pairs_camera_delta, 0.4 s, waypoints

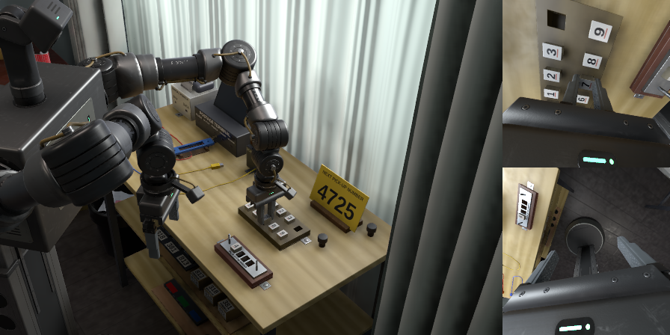R -182 138 1226, 0 81 59, -22 57 -79, 110. L 42 146 1710, 0 81 59, -80 35 -48, 25. Base. Camera 1164, 0 -81 -59

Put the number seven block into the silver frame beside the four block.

R: position x=+0 y=+0 z=+0 | L: position x=-10 y=-29 z=-47 grip=-25 | base forward=+0 left=+0 turn_left=+0.0
